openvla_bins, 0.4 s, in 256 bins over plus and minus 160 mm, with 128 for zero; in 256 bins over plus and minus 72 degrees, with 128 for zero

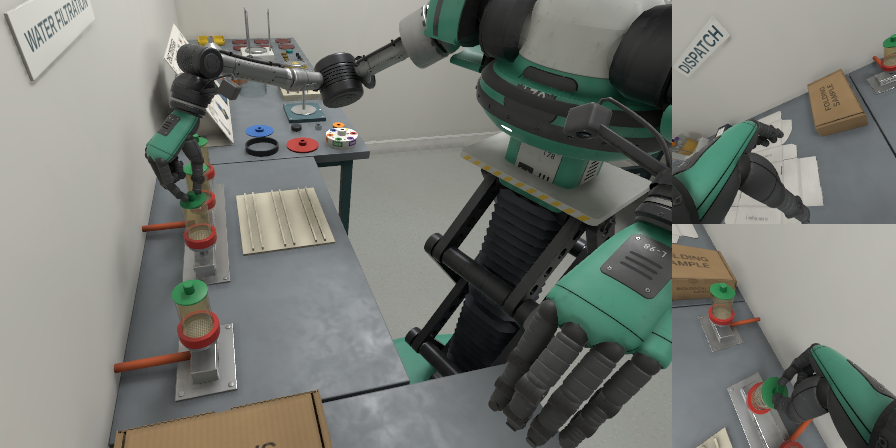R -262 -58 741, 12 79 60, -67 51 -54, 3, tips 15 33 124, 16 59 125, 7 44 68, -10 41 61, -22 40 55. L 180 120 348, -4 80 59, 82 -31 48, 96, tips 15 12 123, 21 -106 124, 4 -106 125, -13 -107 122, -28 -104 102. Camera 585, 3 -80 -60

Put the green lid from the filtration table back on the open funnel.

129 131 130 128 120 138 1 128 128 128 128 128 128 128 128 128 128 128 128 128 128 128 128 128 128 128 128 128 255 128 128 128 128 128 128 128 128 128 128 128 128 128 128 128
